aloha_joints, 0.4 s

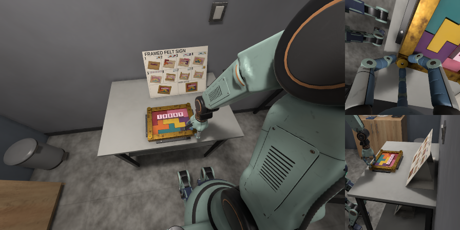R joints -5 10 137 -2 23 16, 298 31 50, 1 0 -100, 99 -16 1, 30, tips 0 -24 146, 20 11 147, -20 12 147. Torso joints 203. Base. Camera 45 200 656, 52 -7 -85, -14 -99 0
[-0.094, 0.174, 2.388, -0.037, 0.394, 0.284, 0.21, 0.000, -0.024, 0.146, 0.020, 0.011, 0.147, -0.020, 0.012, 0.147, 0.203, 0.000, 0.000, 0.000]

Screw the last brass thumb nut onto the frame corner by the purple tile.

[-0.093, 0.174, 2.387, -0.037, 0.395, -0.668, 0.22, 0.000, -0.023, 0.146, 0.020, 0.011, 0.146, -0.021, 0.011, 0.147, 0.203, 0.000, 0.000, 0.000]
